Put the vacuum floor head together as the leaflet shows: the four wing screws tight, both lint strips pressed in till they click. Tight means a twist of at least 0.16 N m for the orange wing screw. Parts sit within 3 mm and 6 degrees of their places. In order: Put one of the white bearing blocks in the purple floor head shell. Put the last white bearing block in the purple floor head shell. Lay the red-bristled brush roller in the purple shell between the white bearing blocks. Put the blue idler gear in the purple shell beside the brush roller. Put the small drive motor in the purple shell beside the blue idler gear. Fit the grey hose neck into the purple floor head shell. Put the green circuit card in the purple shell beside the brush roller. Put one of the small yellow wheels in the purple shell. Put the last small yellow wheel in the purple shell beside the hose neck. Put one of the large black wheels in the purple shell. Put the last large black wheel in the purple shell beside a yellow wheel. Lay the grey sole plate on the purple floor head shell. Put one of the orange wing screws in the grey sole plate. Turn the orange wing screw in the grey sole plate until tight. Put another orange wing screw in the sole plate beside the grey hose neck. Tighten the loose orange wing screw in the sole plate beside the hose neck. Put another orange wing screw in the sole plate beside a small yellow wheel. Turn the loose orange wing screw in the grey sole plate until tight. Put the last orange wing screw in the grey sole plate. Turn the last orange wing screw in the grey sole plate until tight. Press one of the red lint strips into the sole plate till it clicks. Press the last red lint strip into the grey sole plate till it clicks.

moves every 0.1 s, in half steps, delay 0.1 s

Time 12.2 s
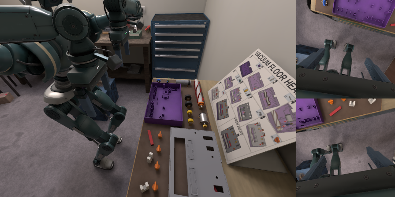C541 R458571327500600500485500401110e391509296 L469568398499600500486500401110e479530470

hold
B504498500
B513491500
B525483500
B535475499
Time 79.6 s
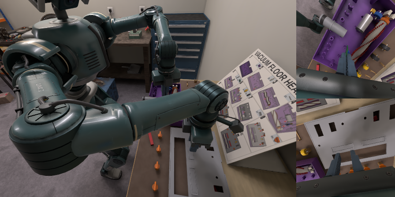C541 R532608309500600499485499401027e464542278 L514603368499600501600501508002e506536440

L494508472500542500500
L498510483500526500500
L498514489500514500500
L499526496
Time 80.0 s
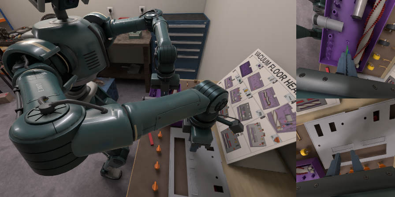C541 R532608309500600499485499401027e464542278 L513605363499600501599501487002e506538436

L500536500500502500500e501512496
L500534500
L500522500
L500510500
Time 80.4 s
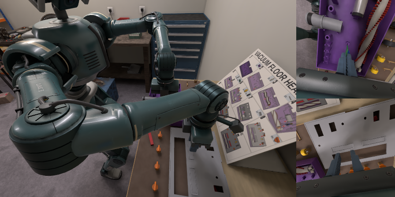C541 R532608309500600499485499401027e464542278 L513611363499600501599501486002e506540435

hold
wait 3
L500502502
hold
hold
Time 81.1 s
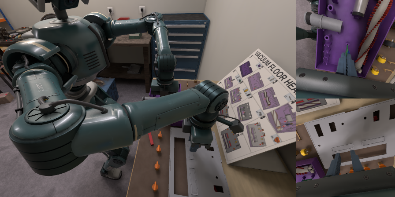C541 R532608309500600499485499401027e464542278 L513612363499600501599501486002e506541435

hold
L502500502
L501504504500502500500
L501506504
L500508500
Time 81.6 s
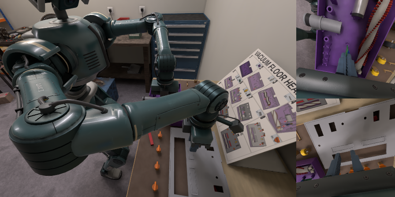C541 R532608309500600499485499401027e464542278 L513613364499600501599501485002e506541436

L500508500
L500500500
hold
hold
hold
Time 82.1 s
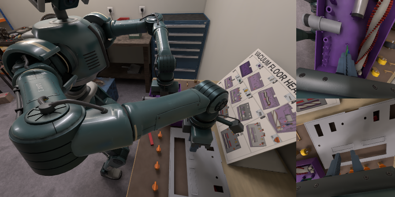C541 R532608309500600499485499401027e464542278 L513613364499600501599501485002e506541436

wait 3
L498500498
L498498498
L500500498
L500502500
L500506500
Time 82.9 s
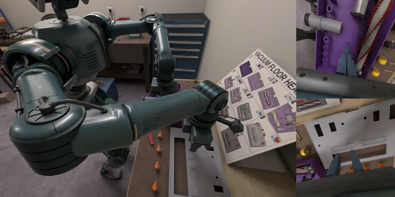C541 R532608309500600499485499401027e464542278 L513613364499600501599501485002e506541436

L500508500
L500510500
L500510500
L500510500
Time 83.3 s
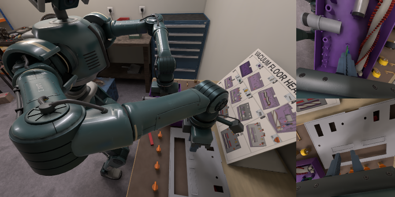C541 R532608309500600499485499401027e464542278 L513615364499600501599501485002e506542435

L500510500
L500510500
L500508500
hold
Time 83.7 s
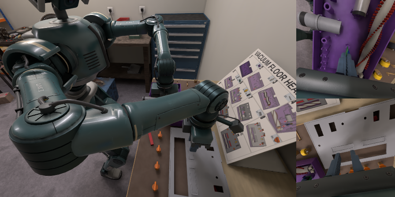C541 R532608309500600499485499401027e464542278 L513617364499600501599501485002e506544435

hold
L500502500500500500515
L500502500500500500508
hold
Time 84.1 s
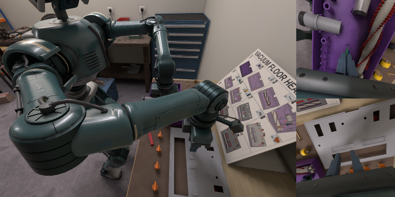C541 R532608309500600499485499401027e464542278 L513617364499600501599501485012e506544435

hold
L500498500
L500492500
L500484500
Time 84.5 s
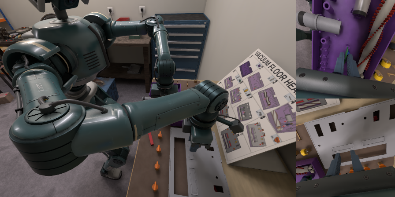C541 R532608309500600499485499401027e464542278 L513617364499600501599501485010e506543435

L500474500
L499470506
L495476523
R501498504 L488484547500500502530
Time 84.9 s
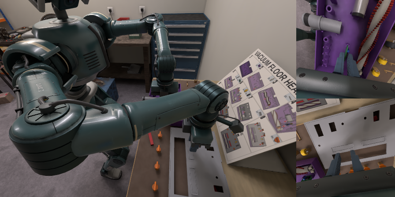C541 R532608309500600499485499401027e464542278 L513612365499600501599501485010e506540438

R506490520 L482486572
R510484539 L477482595
R515486563 L474478613
R522494580 L471476625
